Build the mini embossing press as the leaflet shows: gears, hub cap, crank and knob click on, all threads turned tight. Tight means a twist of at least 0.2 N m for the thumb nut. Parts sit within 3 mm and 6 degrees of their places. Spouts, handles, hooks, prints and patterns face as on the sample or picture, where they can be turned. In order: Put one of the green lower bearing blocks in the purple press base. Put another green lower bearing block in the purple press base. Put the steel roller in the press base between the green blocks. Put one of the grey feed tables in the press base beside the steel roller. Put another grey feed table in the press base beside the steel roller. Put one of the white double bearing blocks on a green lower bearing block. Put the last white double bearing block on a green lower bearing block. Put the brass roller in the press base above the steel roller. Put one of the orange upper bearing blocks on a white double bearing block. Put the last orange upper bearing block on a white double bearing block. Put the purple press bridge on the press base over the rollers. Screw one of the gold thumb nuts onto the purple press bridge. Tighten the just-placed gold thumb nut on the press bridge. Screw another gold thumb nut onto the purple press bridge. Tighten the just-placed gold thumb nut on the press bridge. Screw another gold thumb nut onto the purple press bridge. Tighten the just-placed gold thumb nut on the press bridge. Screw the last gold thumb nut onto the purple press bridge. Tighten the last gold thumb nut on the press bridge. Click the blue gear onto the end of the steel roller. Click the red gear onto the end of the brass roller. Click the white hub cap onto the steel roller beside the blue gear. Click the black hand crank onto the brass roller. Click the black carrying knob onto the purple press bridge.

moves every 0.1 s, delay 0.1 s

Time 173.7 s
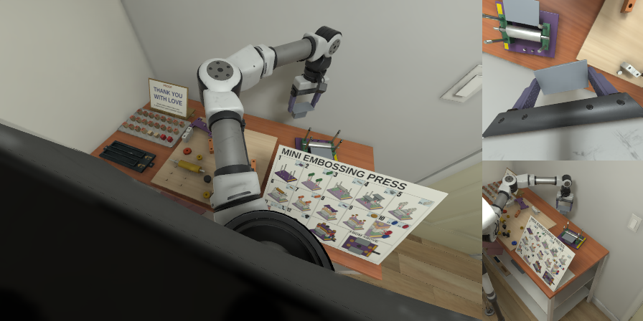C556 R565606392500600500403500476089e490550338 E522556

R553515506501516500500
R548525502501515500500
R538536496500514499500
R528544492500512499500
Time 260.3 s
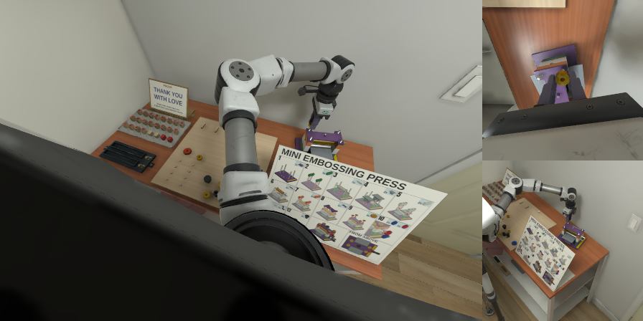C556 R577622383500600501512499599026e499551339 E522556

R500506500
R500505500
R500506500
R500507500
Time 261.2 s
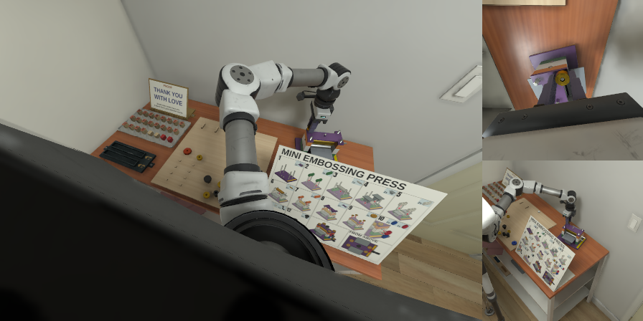C556 R577627384500600501512499599026e500554340 E522556

R500501500500544500500
R500501500500555500500
R500501500500555500500
R500501500500555500500
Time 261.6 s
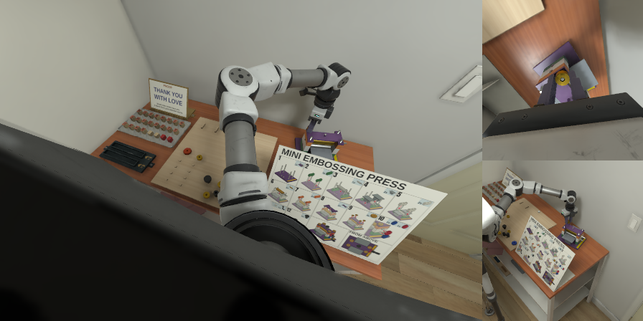C556 R577627384500600501557499582026e499556340 E522556

R500501500500556501500
R500501500500556501500
R501501500500556500500
R501501500500555500500
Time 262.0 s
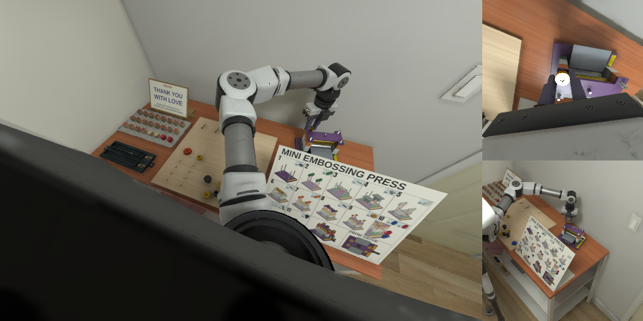C556 R577627383500600501599500517026e498558341 E522556

R501501500500555500500
R501501500500556500500
R501501500500556500500
R501501500500556501500
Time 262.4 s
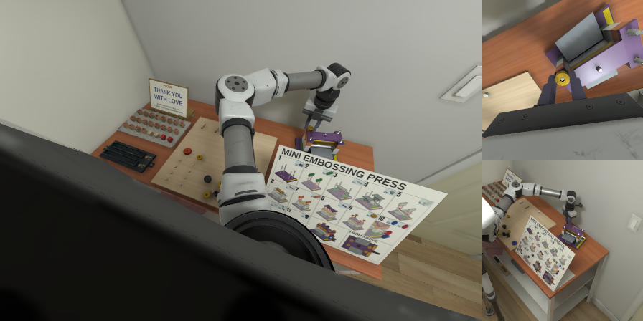C556 R577627384500600501582500442026e498560341 E522556

R501501500500556501500
R501501500500556500500
R502501500500555500500
R502501499500555500500
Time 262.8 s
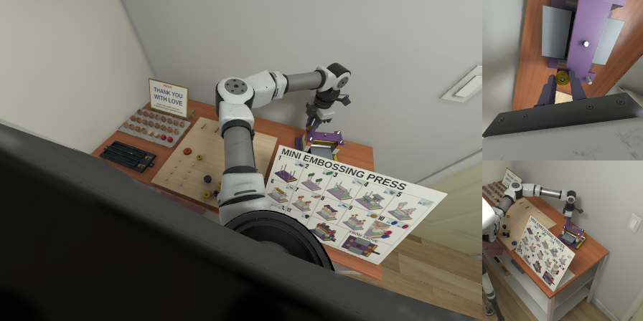C556 R577627384500600501516501401026e498562341 E522556

R502501499500556500500
R501501499500556500500
R501501499500556500500
R501501499500556500500
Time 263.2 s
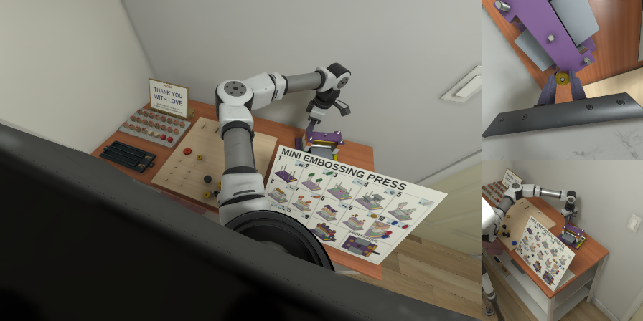C556 R577627384500600501442501419026e497564341 E522556

R501501499500556500500
R501501499500556501500
R501501499500556501500
R501501499500556500500
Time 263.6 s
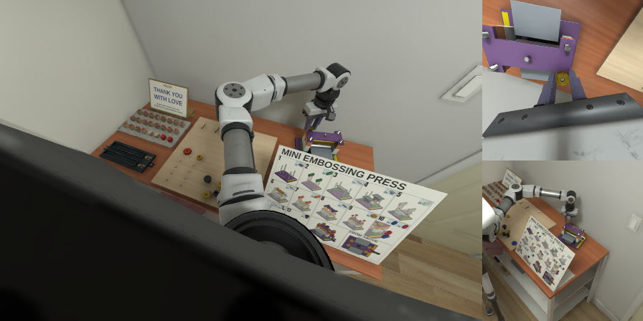C556 R577627384500600501401501484026e497565341 E522556

R501501499500555501500
R501501499500555501500
R501500499500552501500e500505500
R501500499500534501500
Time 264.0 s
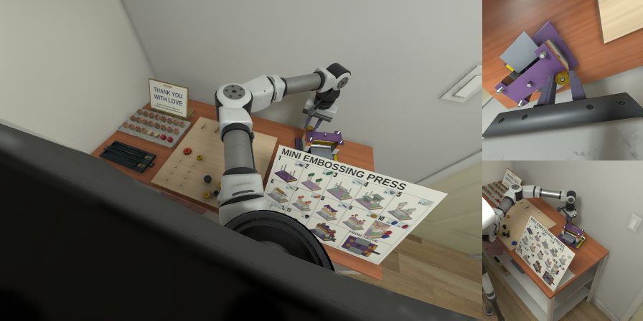C556 R577627384501600501419500559026e497566341 E522556

R501500499500514501500
hold
hold
R500501499500500500510
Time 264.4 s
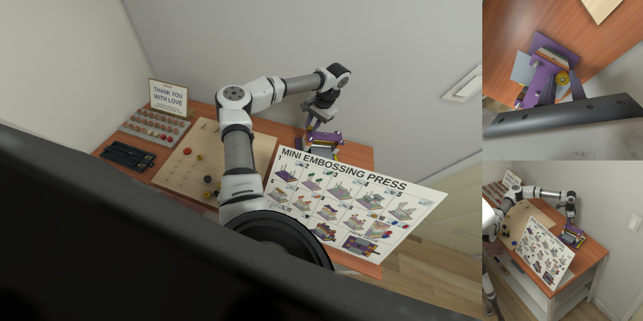C556 R577627384500600501441499580026e497567342 E522556

R500501499500500500507
hold
hold
R500500500500496500500
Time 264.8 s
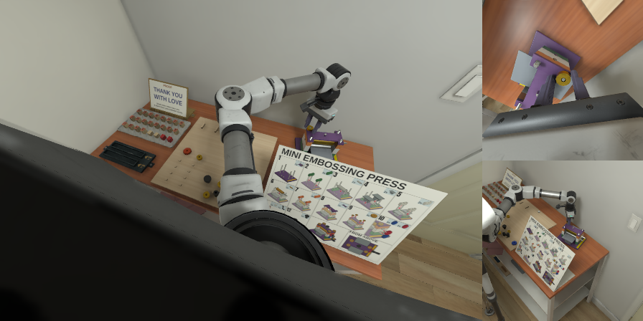C556 R577627383501600501441499581033e497567342 E522556

R500499500500478500500
R500499500500458500500
R500500500500447500500
R500500500500445500500
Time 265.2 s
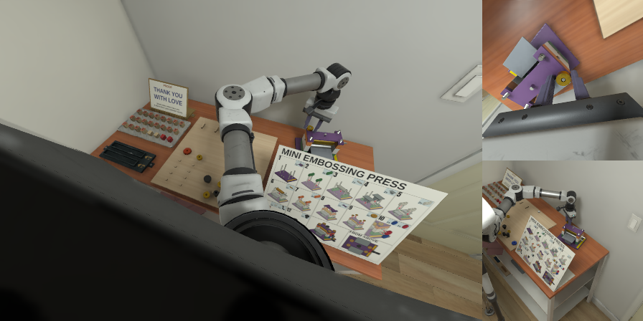C556 R577627383500600501415500552033e497567342 E522556

R500500500500444500500
R500500500500444500500
R500500500500445499500
R500500500500445499500
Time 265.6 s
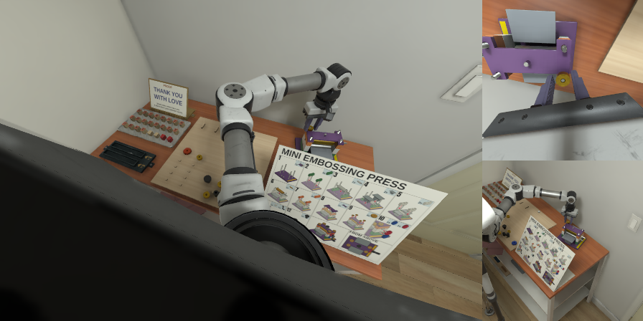C556 R577627383500600501403500476033e498565342 E522556

R500500500500445500500
R500500500500445500500
R500500500500445500500
R500500500500444500500
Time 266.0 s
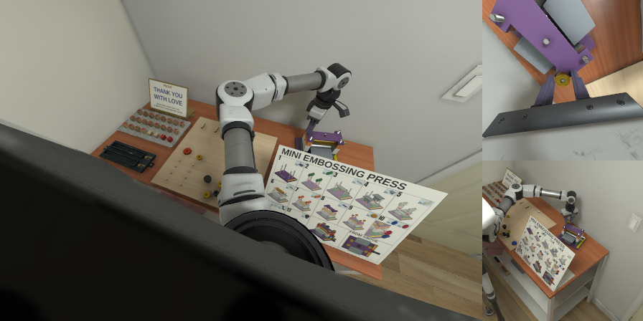C556 R577627383500600501448501415033e498564341 E522556

R500500500500444500500
R500500500501445500500
R500500500501445500500e500499500
R500500500500445499500
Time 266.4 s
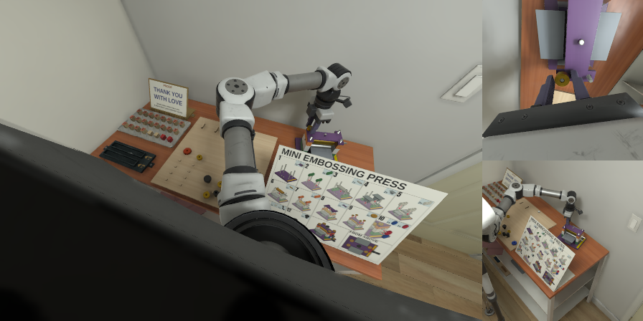C556 R577627383500600501524501403033e498562341 E522556

R500500500500445499500
R500500501500445500500
R500500500500445500500
R500500500500444500500
